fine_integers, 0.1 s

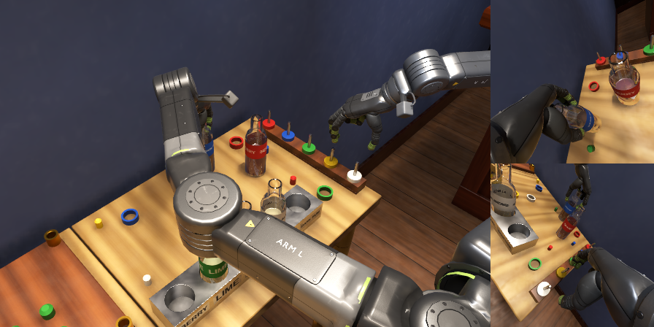R 469 -113 119, 0 0 -100, 84 54 0, 67, tips 15 6 124, 23 88 126, 6 88 126, -10 40 66, -21 39 60. L 691 162 111, 0 0 -100, -74 67 0, 46, tips 15 -13 125, 24 -75 126, 7 -74 127, -10 -40 66, -21 -39 60. Base. Camera -27 530 775, 60 -41 -69, -56 -83 0
46896,-11267,11929,-15060,-27548,2,6690,1518,583,12447,2313,8759,12603,618,8787,12578,-978,3988,6578,-2115,3892,5965,69083,16191,11107,-12707,28720,25,4594,1493,-1336,12506,2398,-7450,12612,664,-7410,12658,-1007,-3998,6600,-2111,-3891,5983,0,0,0

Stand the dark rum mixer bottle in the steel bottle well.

46901,-11267,11919,-15064,-27555,17,6730,1521,596,12450,2310,8693,12596,615,8806,12580,-983,3979,6569,-2134,3939,5926,68910,16249,11179,-12710,28730,50,3005,1593,-3236,12106,2298,-6950,12412,564,-6810,12258,-1007,-3998,6300,-2111,-3892,5683,5,8,-1
